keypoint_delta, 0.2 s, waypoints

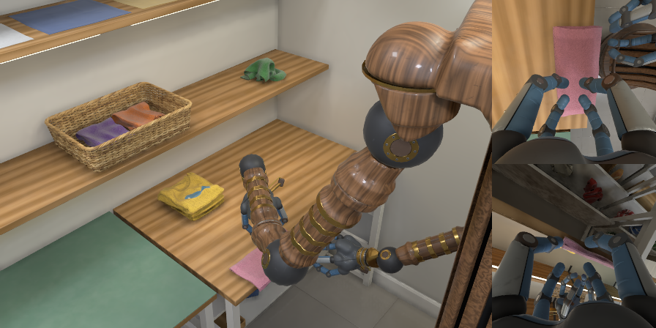R 210 1183 1223, -74 38 55, -66 -27 -70, 65, tips 0 -42 179, 42 0 179, 0 42 179, -42 0 179. L 41 1086 1219, 16 99 7, 99 -16 2, 35, tips 0 27 179, 27 0 179, 0 -27 179, -27 0 179. Base. Camera 1196, -2 55 83, 100 3 0

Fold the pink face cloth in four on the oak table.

R501505500502506499496488500t500500500i500500500m500500500r500500500 L507507525496500491505499491t500500500i501500500m500500500r499500500 B500500500
